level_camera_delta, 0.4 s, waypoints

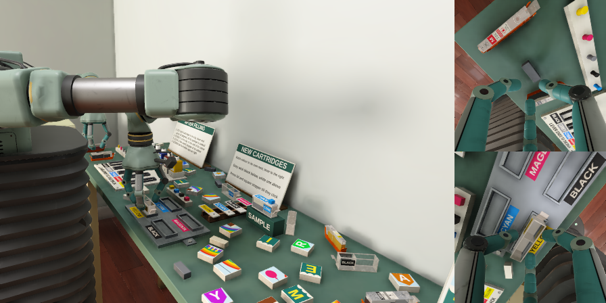R -197 352 785, 4 100 0, -83 3 -56, 42, tips 0 -29 146, 25 15 146, -25 14 146. L -508 342 1264, 5 100 -8, 83 0 56, 32, tips 0 24 146, 21 -12 146, -21 -12 146. Base. Camera 390, 1 26 97, 100 -5 0

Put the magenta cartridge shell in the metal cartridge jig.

R507462499500494500495t500502500i497497500m503498499 L500500500500500500501t500500500i500500500m500500500 B500500500
